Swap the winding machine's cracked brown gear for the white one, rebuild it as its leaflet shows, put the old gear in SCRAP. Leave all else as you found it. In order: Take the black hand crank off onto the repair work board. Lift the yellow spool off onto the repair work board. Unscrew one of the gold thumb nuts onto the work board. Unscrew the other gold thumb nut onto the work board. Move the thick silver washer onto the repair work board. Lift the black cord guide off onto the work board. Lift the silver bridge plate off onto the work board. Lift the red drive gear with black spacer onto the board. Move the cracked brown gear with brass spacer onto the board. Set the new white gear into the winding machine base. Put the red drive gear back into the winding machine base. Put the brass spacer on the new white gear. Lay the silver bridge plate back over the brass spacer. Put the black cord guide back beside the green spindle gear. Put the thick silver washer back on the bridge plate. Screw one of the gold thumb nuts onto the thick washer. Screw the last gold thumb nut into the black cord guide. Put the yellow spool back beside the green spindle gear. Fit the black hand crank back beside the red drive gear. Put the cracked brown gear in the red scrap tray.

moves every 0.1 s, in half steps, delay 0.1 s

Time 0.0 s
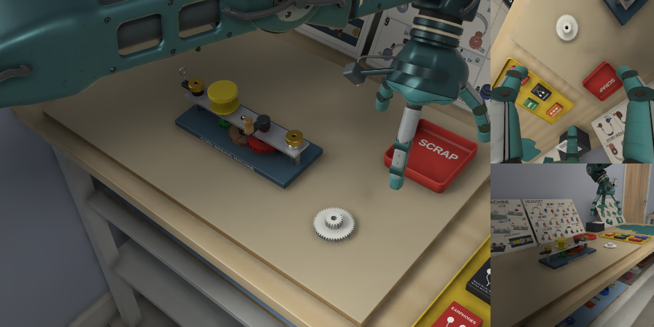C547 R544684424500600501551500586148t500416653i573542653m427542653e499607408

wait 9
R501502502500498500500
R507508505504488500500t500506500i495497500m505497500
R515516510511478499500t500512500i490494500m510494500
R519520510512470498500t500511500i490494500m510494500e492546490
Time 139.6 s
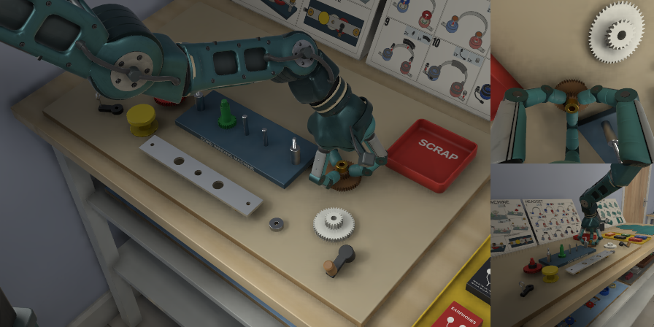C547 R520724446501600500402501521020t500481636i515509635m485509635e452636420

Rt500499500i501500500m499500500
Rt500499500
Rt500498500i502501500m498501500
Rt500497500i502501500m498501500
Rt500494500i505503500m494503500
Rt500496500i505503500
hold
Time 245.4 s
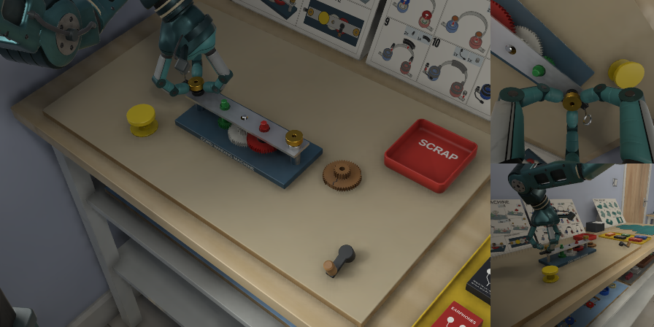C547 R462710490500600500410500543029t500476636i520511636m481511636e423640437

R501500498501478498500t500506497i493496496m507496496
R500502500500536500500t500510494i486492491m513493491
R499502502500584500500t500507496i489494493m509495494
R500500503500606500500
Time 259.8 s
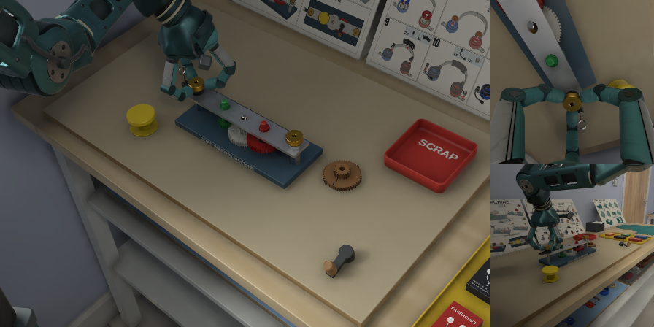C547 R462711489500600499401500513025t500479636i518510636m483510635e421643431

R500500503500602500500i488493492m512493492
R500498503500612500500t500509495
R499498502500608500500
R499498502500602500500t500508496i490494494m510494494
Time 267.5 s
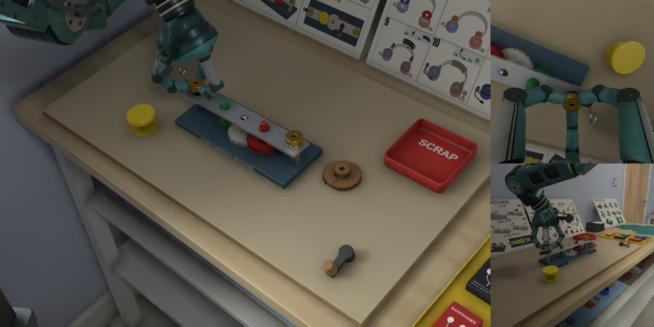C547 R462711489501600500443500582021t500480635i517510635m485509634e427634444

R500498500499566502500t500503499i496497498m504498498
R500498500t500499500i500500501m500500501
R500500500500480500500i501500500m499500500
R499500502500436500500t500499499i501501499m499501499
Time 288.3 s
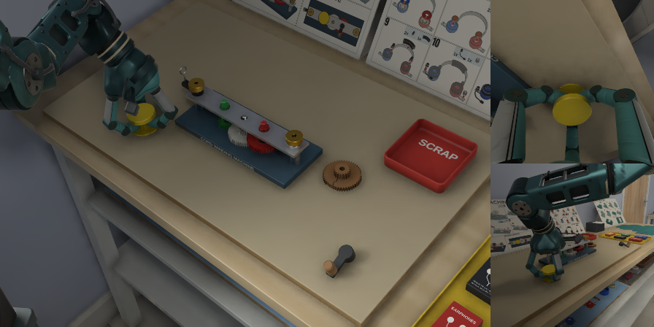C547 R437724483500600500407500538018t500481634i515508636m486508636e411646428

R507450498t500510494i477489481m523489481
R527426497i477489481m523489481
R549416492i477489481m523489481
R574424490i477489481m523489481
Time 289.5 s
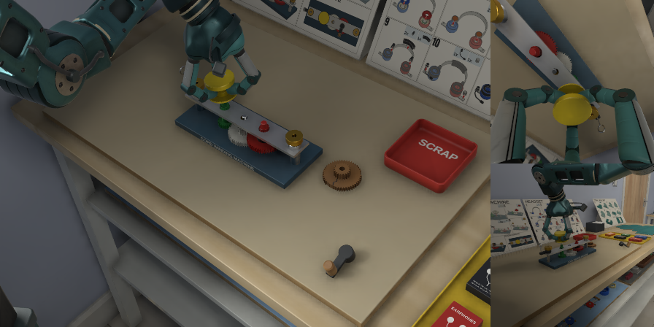C547 R474705479499600500407499537018t500481634i515508636m486508636e425644427

Ri476490480m524491480
R500500500t500509495i476491480m524491480
R500500500i476491480m524491480
Ri476491480m524491480
Rt500508495i476491480m524491480
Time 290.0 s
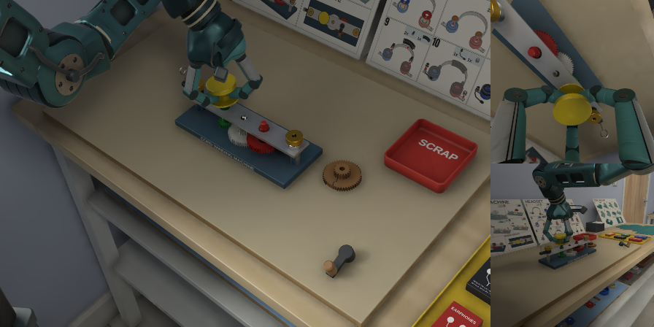C547 R474707479500600500407500537018t500481635i515508636m486508636e425644428

Ri475491480m525491480
Ri475491480m525491480
Ri475491480m525491480
Ri476491480m524491480
Rt500508496i475491480m525491480
R500502500i475491480m525491480
R498506499t500507496i475491480m525491480
R498508499i475491480m525491480
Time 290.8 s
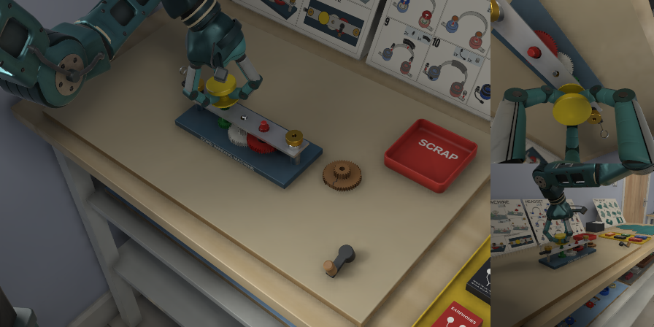C547 R474707479500600500407500538018t500481635i515508636m486508636e425644427

R498510499i475491480m525492480
R500510500i475492479m525492479
R500510500i475492480m525492480
Ri475492479m525492479
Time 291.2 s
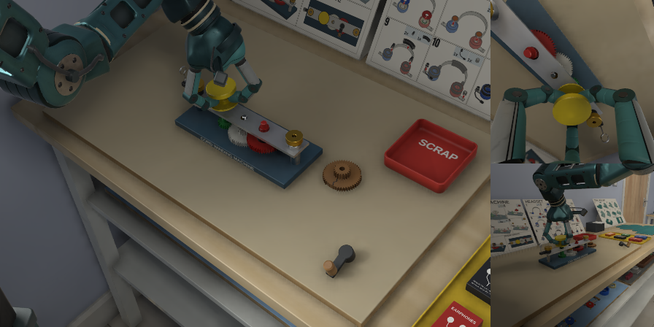C547 R474709478500600500407500537018t500481635i515508636m486508636e425644427

Ri475492479m525492479
Ri475492479m525492479
Rt500506497i475492480m525492480
R500500500i475492480m525492480
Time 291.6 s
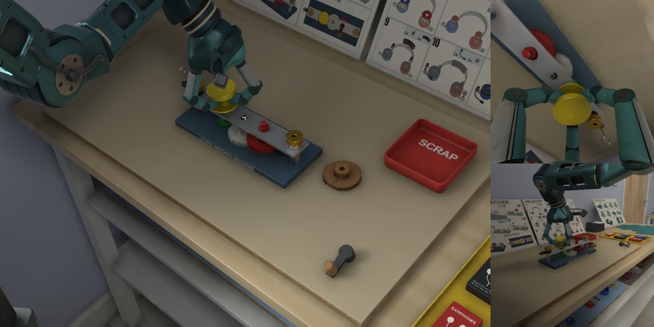C547 R474710478500600500407500537018t500481635i515508636m486508636e425644427

Ri475492479m525492479
Ri474492479m525492479
R500508500i475492479m525492479
R500518500i475492479m525492479
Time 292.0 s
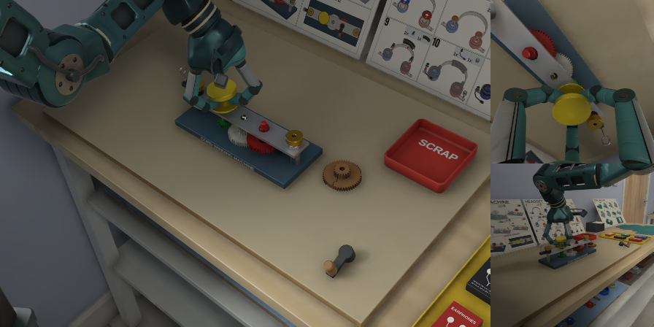C547 R474710478500600500407500538018t500481635i515508636m486508636e425644428

R500522500i475493480m525493480
R500526500i475493481m525493481
R500526500t500506497i475493481m525493481
R501520498t500512492i479488484m521488484
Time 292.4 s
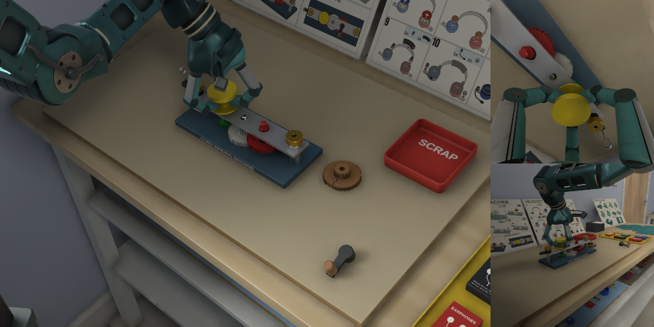C547 R474711479501600501407500537019t500481635i515509635m486508635e426643428

R501506498
R501488498
R501472498497502500500
R501462498
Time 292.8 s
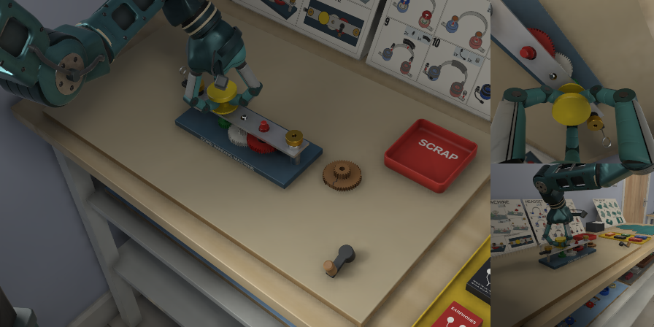C547 R474710479500600500407500538018t500481635i515508636m486508636e425644428

R501464498
R501474498
hold
R503492500i479488481m521488481
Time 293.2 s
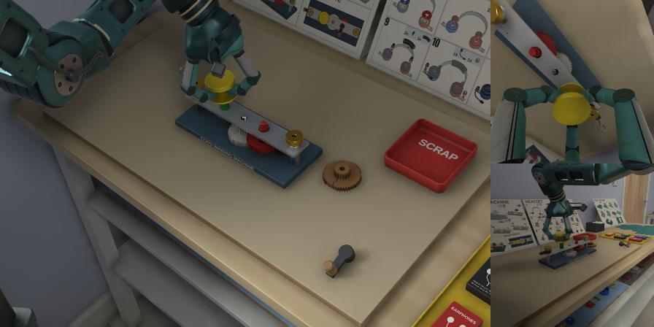C547 R473704478500600500408500538018t500481635i514508637m486508637e425644428

hold
hold
R501508498
R501522498
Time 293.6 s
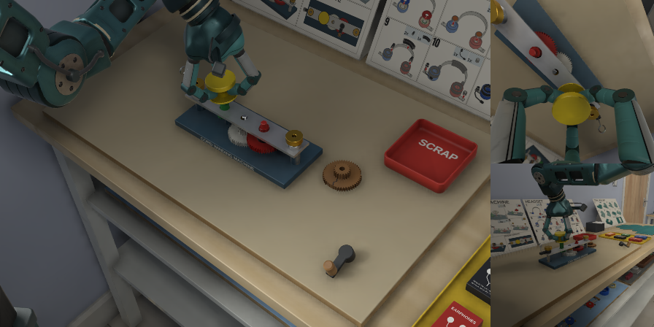C547 R474704479500600500408500538018t500481635i514508637m486508637e425644427

R501532498
R501532498
R501520498
hold
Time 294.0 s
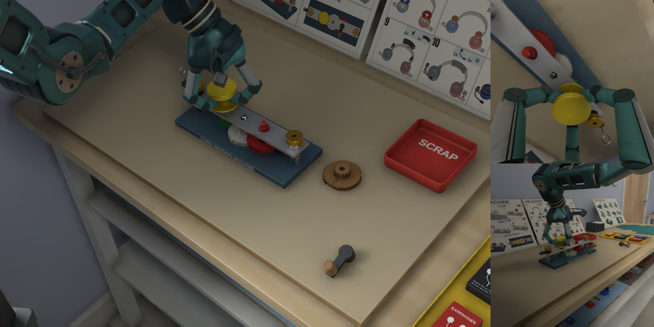C547 R474710479500600500408500538018t500481635i514508637m486508637e426644428

hold
Rt500509494i483490486m517490486
Rt500503498i494496496m506496496
Rt500499500i500500501m500500501
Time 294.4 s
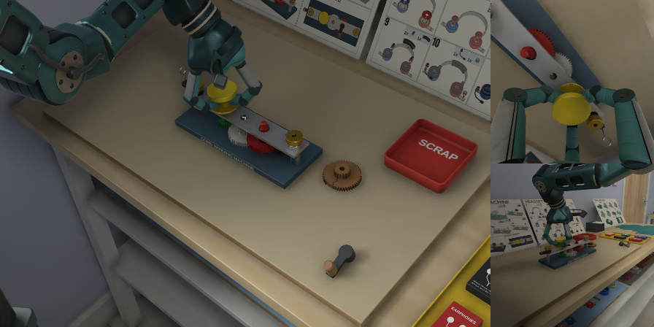C547 R474710479500600500408500538018t500481635i514508637m486508637e426644428

Rt500499500i501501500m499501500
Rt500498500i501501500m499501500
R498502499t500498499i502501499m498501499
Rt500494499i506503499m494503499
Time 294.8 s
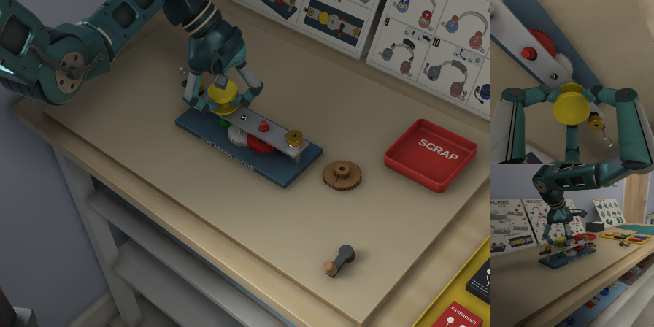C547 R474710479500600500408500538023t500478636i516509637m484509637e426644428

Rt500489501i511506499m487507499
Rt500488507i514508505m485508505
Rt500490509i512507507m488507507
Rt500495506i507504506
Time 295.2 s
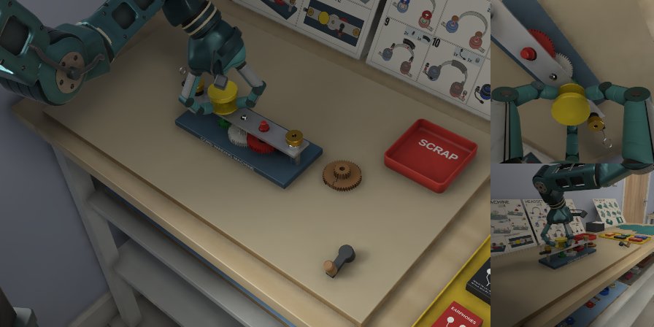C547 R474710478500600500408500538050t500466640i528516639m471517639e426644428

Rt500498502
hold
hold
hold
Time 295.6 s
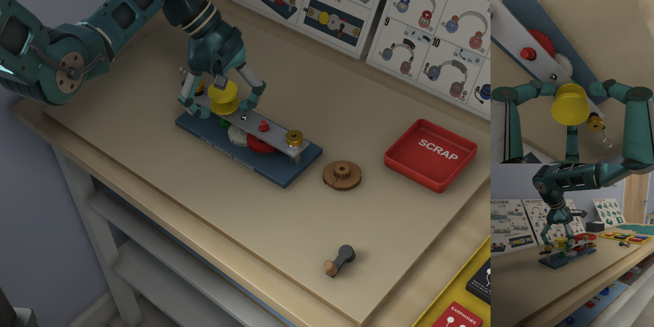C547 R474710478500600500408500538059t500463644i533519643m467519643e426644428

hold
R500496500
R500474500
R501448498
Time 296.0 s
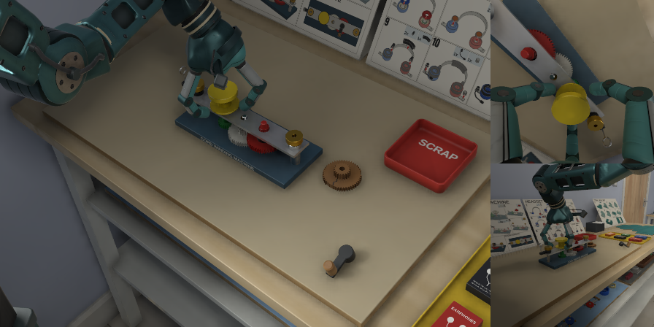C547 R474710478500600500408500538059t500463643i533519643m467519643e425644428

R509432487501504498500
R516432469503510497500t500502498i497498496m503498496
R531458440507520495500t500508493i492496493m508495493
R546486416510528495500t500511494i489494494m511494494
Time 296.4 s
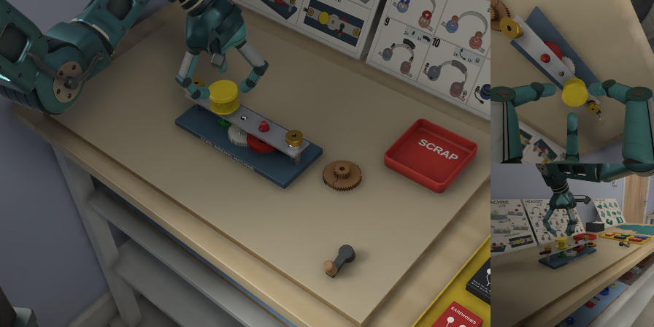C547 R476696474502600502410501543055t500464642i531518641m469518641e425645425

R552508402511532494500
R553518401511532494500t500505499i497499499m502499499
R553524401511532494500i498499500m502499500
R555524402511532494500t500495503i494497497m506497497
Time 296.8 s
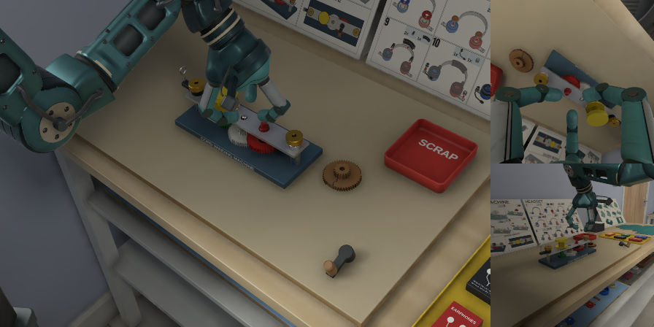C547 R487698454507599509422500562035t500475637i522513637m477513637e424649414

R555524402511532494500t500492502i499499500m502499500
R553524401514532493500t500500498
R551526401515532495500t500506497m498501501
R553524401514532496500t500506498
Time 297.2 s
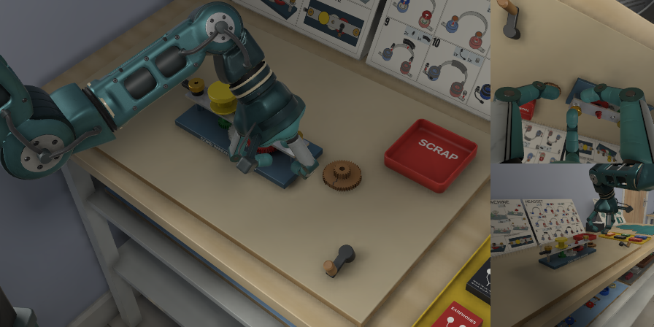C547 R499703434514598517438496578034t500471637i521512636m480512636e424651405

R553524401514532496500
R554524404514532496500
R549526413513528498500
R541526425511524499500
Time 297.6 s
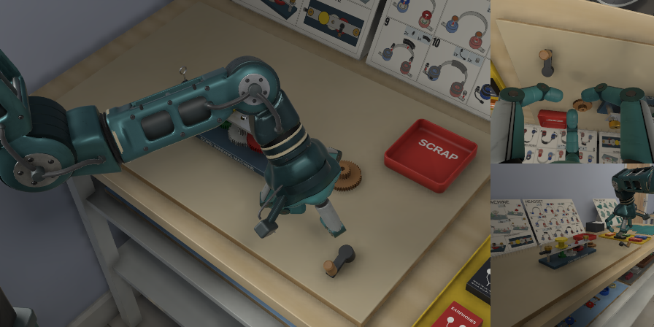C547 R510709413520595523457487590032t500475636i521512637m479512636e426651400

R529524448507516498500
R516522472504510498500
R505512488
R500504497
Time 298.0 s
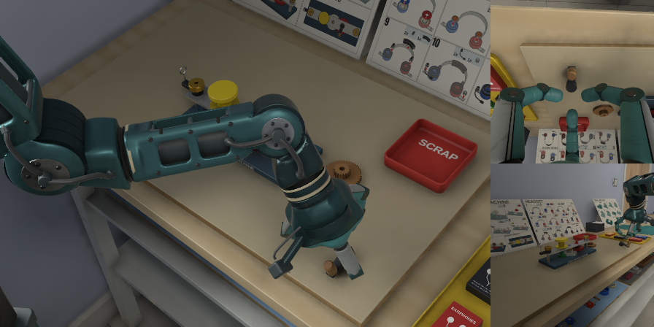C547 R516714404523594527467482593032t500475636i521512637m479512636e431650397

hold
hold
hold
R505514504
R508530509499502502500
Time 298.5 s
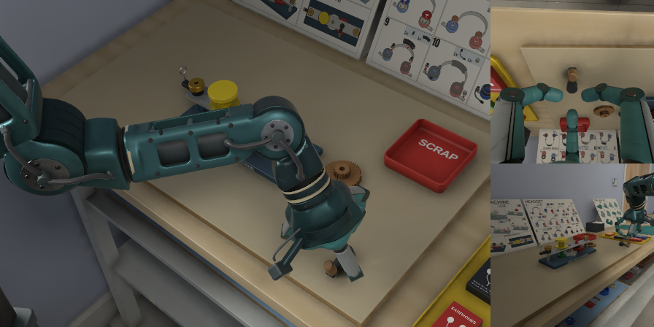C547 R516714404524594526467482593032t500475636i521512637m479512636e431650397

R511540512
R512540513497502500500
R509534511
R506524508
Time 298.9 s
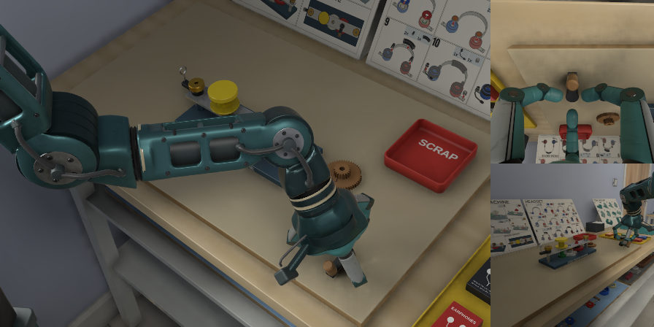C547 R518721406523594525468483593032t500475636i521512637m479512636e435648398

R502514504
hold
hold
Rt500502500i497499500m502499500
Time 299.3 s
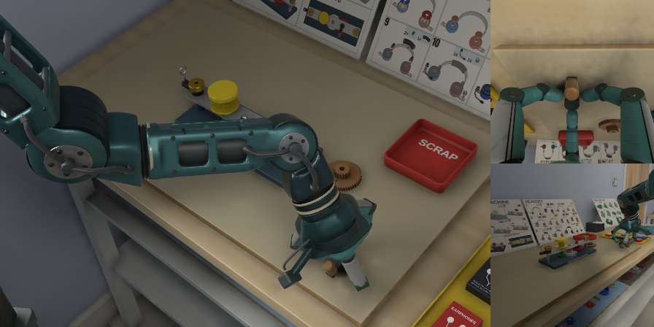C547 R518724407523594524468484593032t500475636i521512637m479512636e437647399

Rt500508500i493496500m507496500
Rt500503500i498499499m503499500
Rt500503498i494497496m506497497
Rt500509494i487493491m512493491
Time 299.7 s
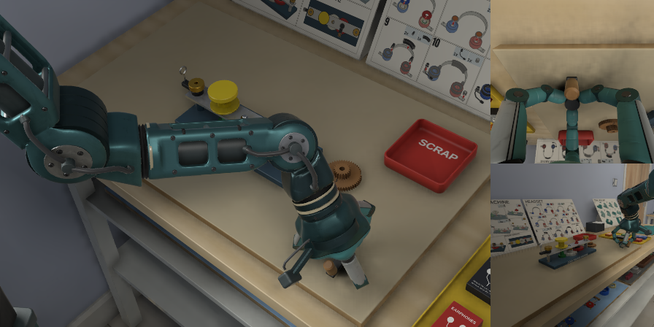C547 R518724407523594524468484593023t500480636i517510636m483510636e437647399

Rt500514491i481489486m519489485
Rt500511494i485492490m515492490
Rt500511494m515491489
Rt500511493i485491488m515491488
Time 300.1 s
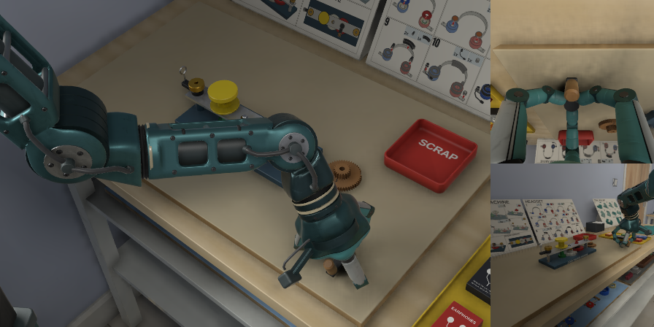C547 R518724407523594524468484593017t500483635i514508634m486508635e437647399

Rm516491487
Ri484491487
R500496500t500512492i483491487m517490486
R498480499i483490486
R494462500m517490485
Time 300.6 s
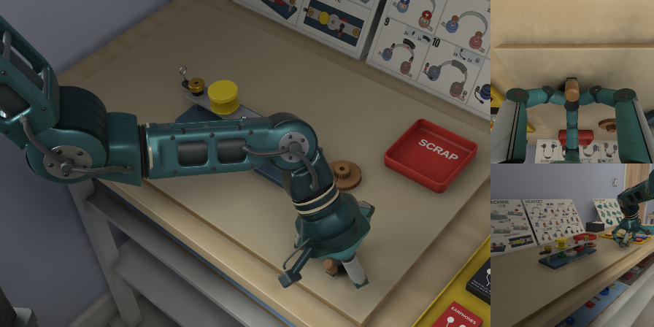C547 R518724407523594524468484593017t500483635i514508635m486508635e437647399

R488438516497500503500
R479422540495500506500
R468432568492500509500
R458454588488500511500
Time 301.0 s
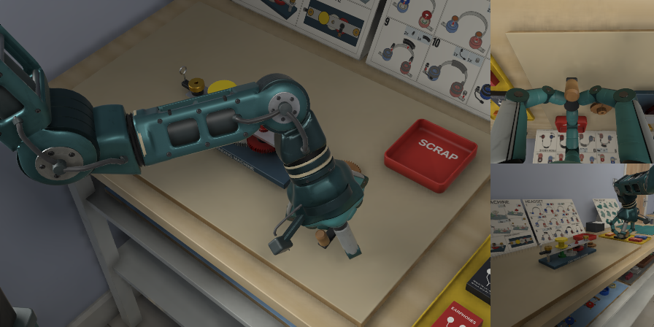C547 R515710412521595522469485594017t500483635i514508635m486508635e434649400

R455472601487500512500
R454484606488500514500
R451490606488500514500
R450490605488500514500
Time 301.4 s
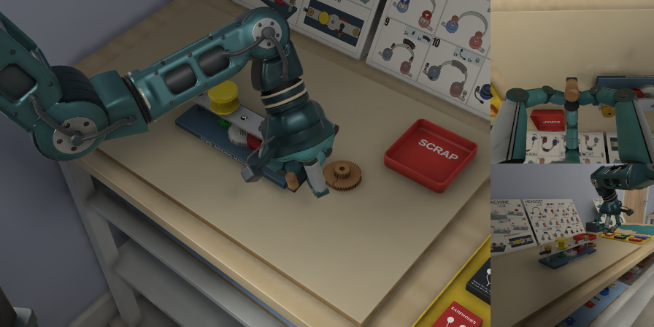C547 R505705433513598513470491595017t500483635i514508635m486508635e435647408

R450490605488500514500
R451492603490498512500
R456500597490498512500
R462512581491500511500
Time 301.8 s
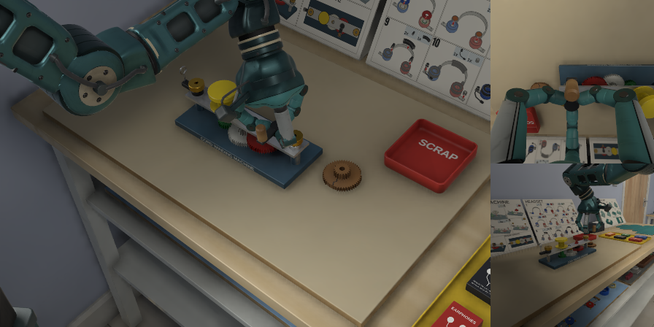C547 R495703454505600504470497595017t500483635i514508635m486508635e438642422

R474520554493500508500
R488524526
R495516509
hold
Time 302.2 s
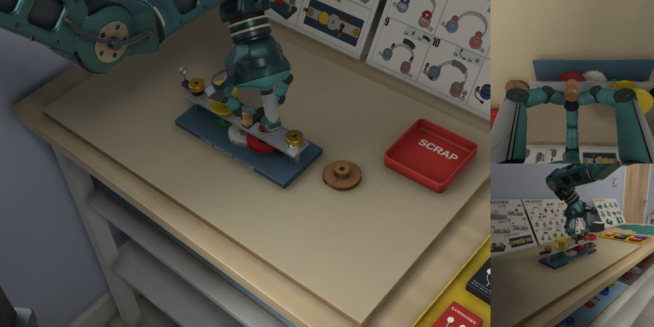C547 R490708464500600500470500595017t500483635i514508635m486508635e441636433

hold
hold
hold
hold
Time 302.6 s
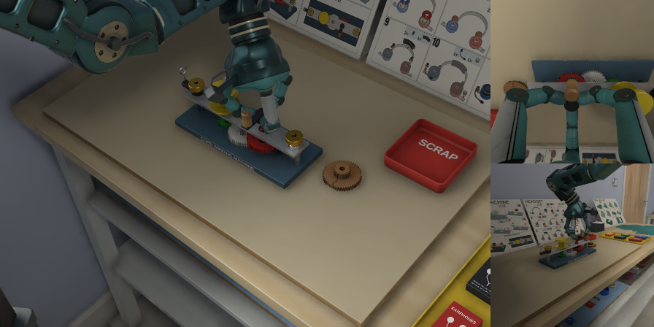C547 R490708464500600500470500595017t500483635i514508635m486508635e441636433

hold
R502502501500498500500
R503504503500496500500
R502506501
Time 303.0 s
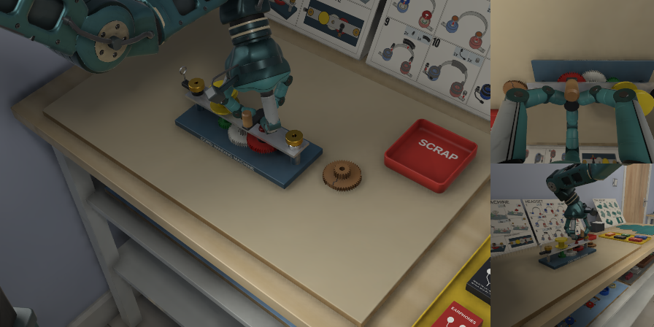C547 R490708464500600500469500595017t500483635i514508635m486508635e441635433

R500508500
R500512500
R500510500
hold
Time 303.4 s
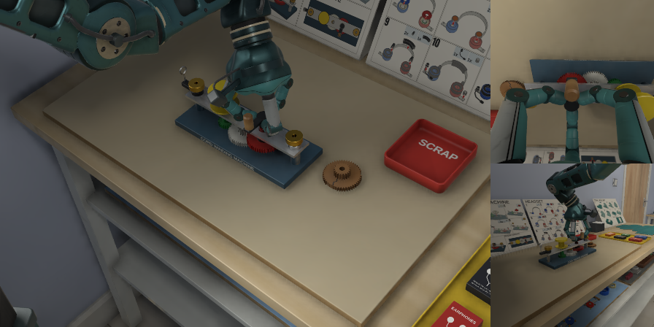C547 R490710464500600500468500595017t500483635i514508635m486508635e442635433

hold
hold
R500510500
R500518500
R500522500
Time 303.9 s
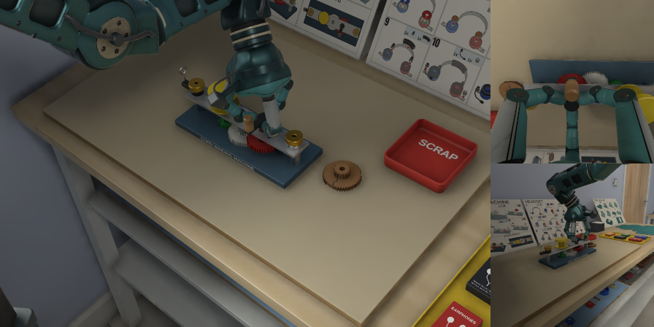C547 R490711464500600500468500595017t500483635i514508634m486508635e442635434

R500526500
R500526500
R502522501
R502510501
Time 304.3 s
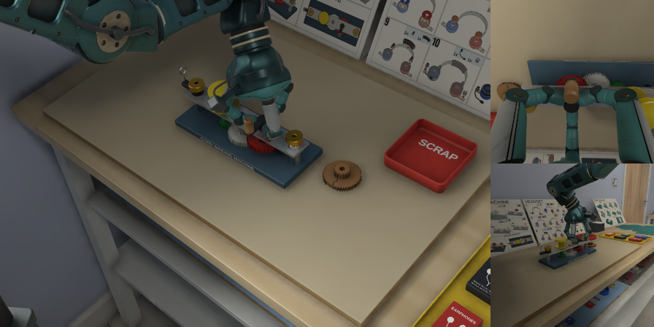C547 R490712464501600501468500595017t500483634i514508633m486508634e443633435

R500500500
R502494501
R500488500
hold
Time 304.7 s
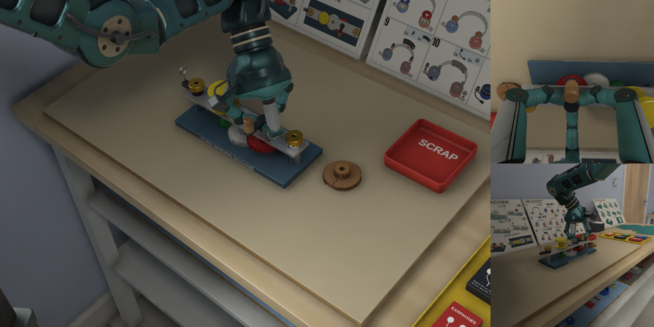C547 R490712464500600500468500595017t500483634i514508634m486508634e442635434

hold
hold
Rt500507496i491495493m509495493
Rt500500499i499500500m501500500
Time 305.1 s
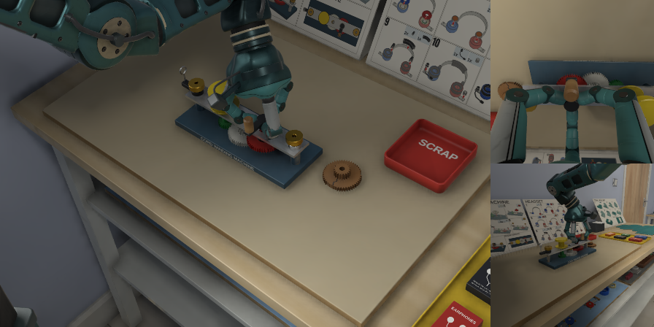C547 R490711464500600500468500595017t500483635i514508635m486508635e442635433

Rt500499500i501500500m499500500
Rt500498500i501501500m498501500
Rt500498499i501501499m498501499
Rt500498499i502501499m498501499
